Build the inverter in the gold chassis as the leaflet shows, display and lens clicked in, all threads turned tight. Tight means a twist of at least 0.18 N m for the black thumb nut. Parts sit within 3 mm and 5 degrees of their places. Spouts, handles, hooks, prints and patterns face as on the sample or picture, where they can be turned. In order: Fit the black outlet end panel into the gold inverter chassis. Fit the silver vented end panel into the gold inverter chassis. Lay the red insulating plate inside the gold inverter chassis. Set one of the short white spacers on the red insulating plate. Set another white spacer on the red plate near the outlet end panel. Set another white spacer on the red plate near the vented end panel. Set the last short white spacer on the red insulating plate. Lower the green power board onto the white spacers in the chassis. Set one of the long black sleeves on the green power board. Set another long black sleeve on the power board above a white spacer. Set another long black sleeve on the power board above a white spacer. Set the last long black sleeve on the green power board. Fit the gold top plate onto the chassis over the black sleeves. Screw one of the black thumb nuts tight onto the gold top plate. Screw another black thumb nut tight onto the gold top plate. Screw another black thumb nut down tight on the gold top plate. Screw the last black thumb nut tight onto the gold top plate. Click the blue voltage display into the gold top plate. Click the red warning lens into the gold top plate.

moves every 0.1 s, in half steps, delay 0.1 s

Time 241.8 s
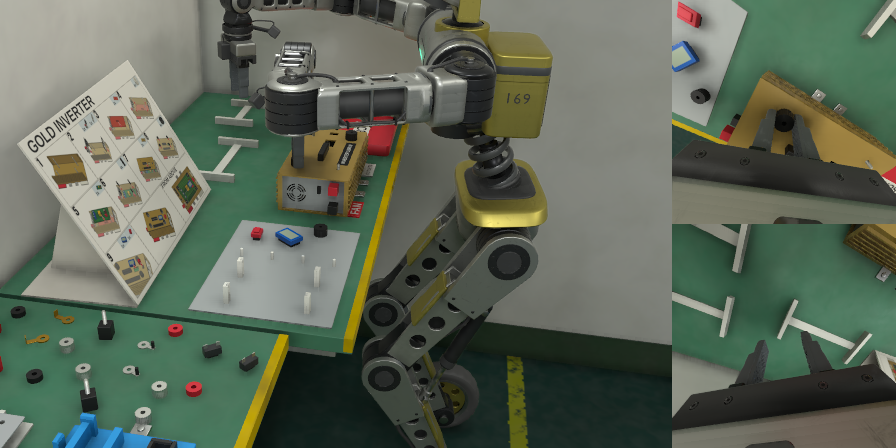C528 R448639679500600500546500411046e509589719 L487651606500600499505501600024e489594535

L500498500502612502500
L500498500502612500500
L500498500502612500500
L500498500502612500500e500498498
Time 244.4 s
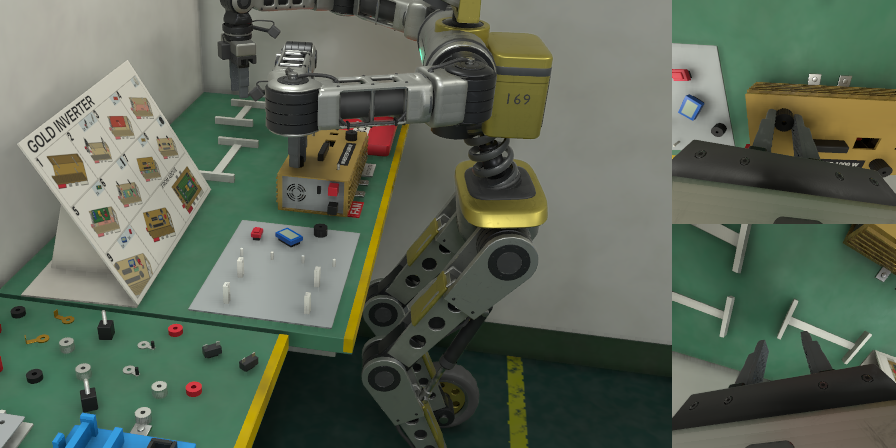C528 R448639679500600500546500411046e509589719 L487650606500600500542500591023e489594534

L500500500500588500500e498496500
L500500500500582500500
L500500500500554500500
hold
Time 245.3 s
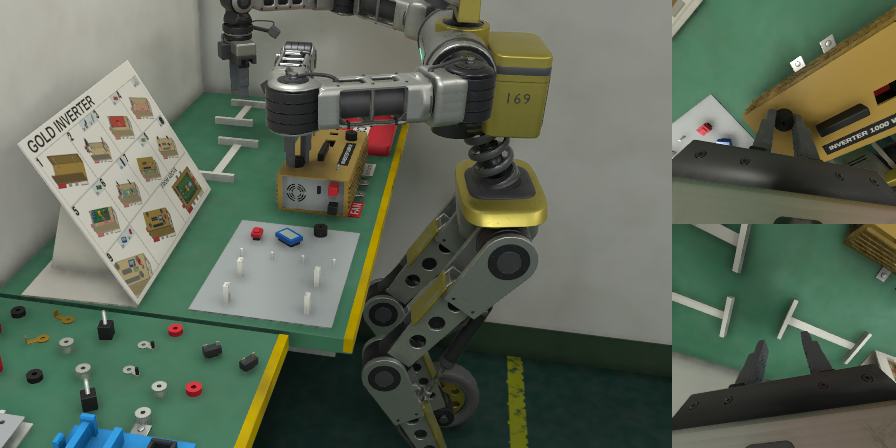C528 R448639679500600500546500411046e509589719 L487650606500600500583500556036e489593534

hold
L500492500
L500478500
L502464498500498500510
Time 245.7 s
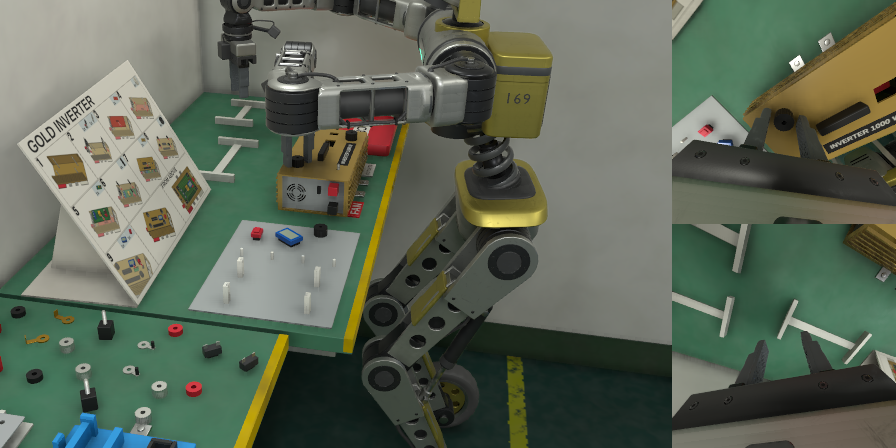C528 R448639679500600500546500411046e509589719 L487649606500600500583500555036e489592534

L502452496500494500500
L504460490500480500500
L507480480500460500500
L509498472500444500500e511488474
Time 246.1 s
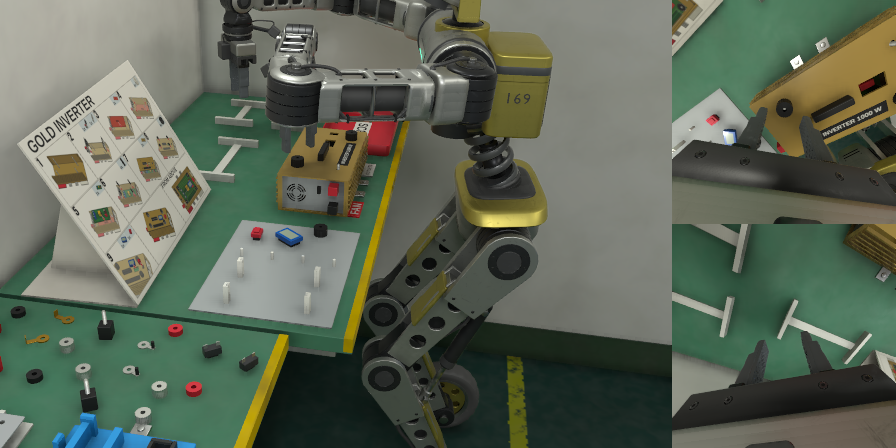C528 R448639679500600500546500411046e509589719 L487641605500600500577500564046e490589532

L511504468500434500500
L513508466500430500500
L513508466500430500500
L513510466500428498500
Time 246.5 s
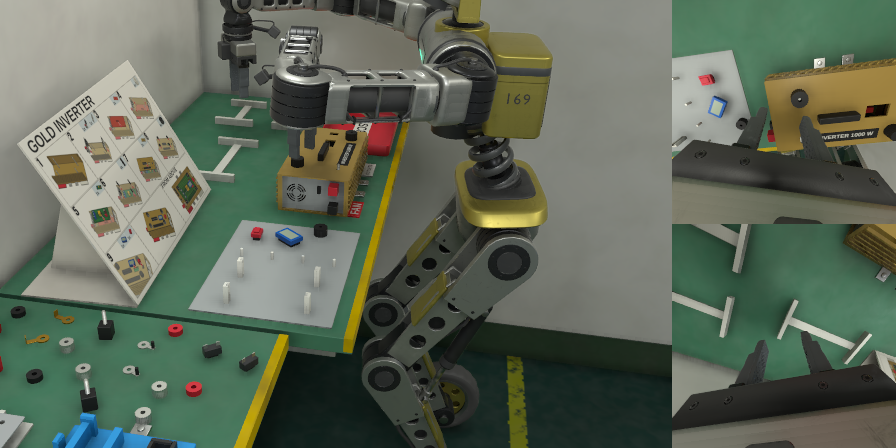C528 R448639679500600500546500411046e509589719 L490642598499600500537500593046e493588524

L513510466500428498500
L513512464500430500500
L513514464500430500500e521502467
L513514466500428500500e521500469
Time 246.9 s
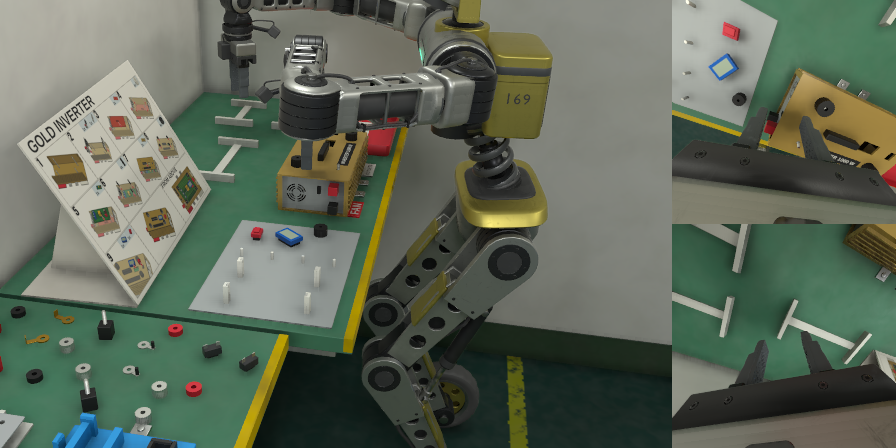C528 R448639679500600499546500411046e509589719 L493644590499600500484499599046e497589517

L511514466500428500500e523500467
L511516466500430498500
L513516466500430498500
L513518466500430500500
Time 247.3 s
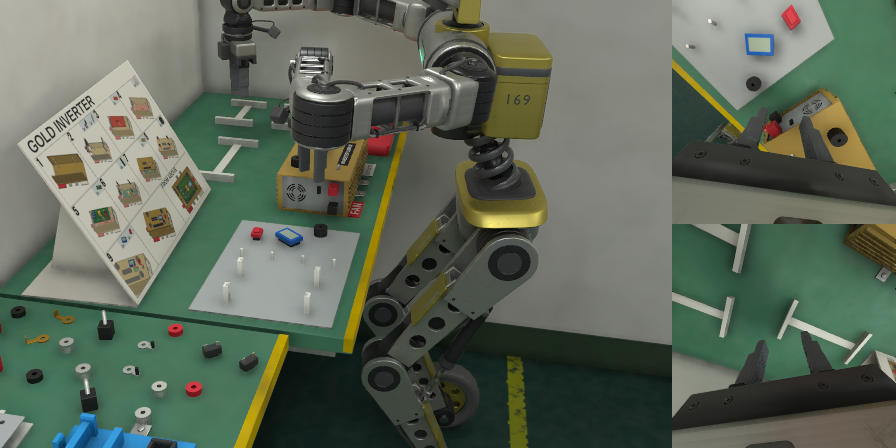C528 R448639679500600500546500411046e509589719 L495648582500600500436500577046e502590509

L513522466500430500500
L513522464500428500500
L513522466500428500500
L513528468500434500500
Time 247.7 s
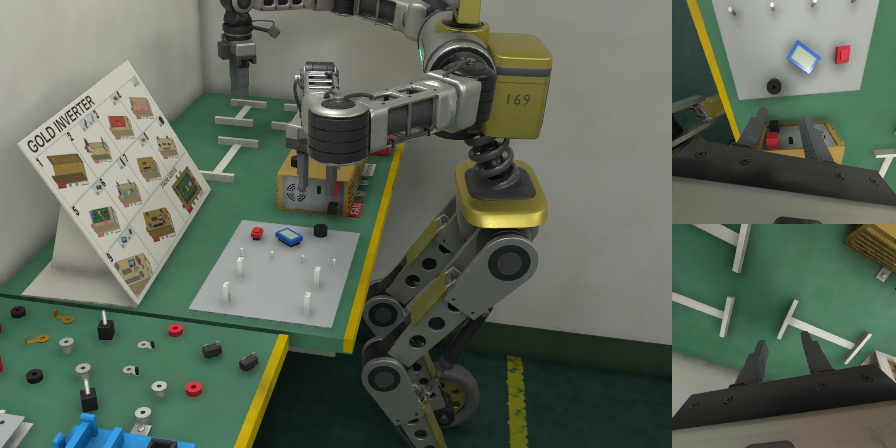C528 R448639679500600499546500411046e509589719 L498652574499600500406499533046e509593502

L509538472500442500500
L507542480500458498500
L504538490500478498500e508510494
L500528496500492500500
